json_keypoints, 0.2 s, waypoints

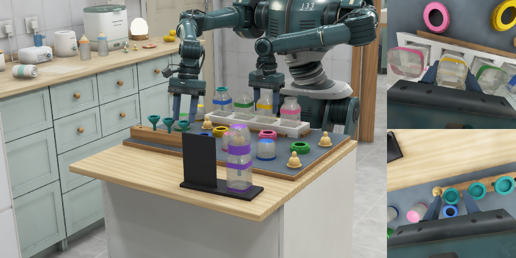R 654 -101 911, 25 1 -97, -1 -100 -1, 50. L 376 36 890, -1 -1 -100, -1 -100 1, 56. Base. Camera 2009 924 1401, -77 -56 -30, -58 81 -4
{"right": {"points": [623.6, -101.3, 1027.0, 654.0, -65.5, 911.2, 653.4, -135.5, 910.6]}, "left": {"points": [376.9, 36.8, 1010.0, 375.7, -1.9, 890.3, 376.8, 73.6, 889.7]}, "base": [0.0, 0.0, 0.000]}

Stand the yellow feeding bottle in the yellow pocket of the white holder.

{"right": {"points": [623.4, -101.2, 1020.7, 653.9, -65.5, 904.8, 653.3, -135.5, 904.2]}, "left": {"points": [376.7, 37.0, 1004.1, 375.5, 0.2, 884.4, 376.6, 71.7, 883.8]}, "base": [0.1, 0.1, 0.000]}
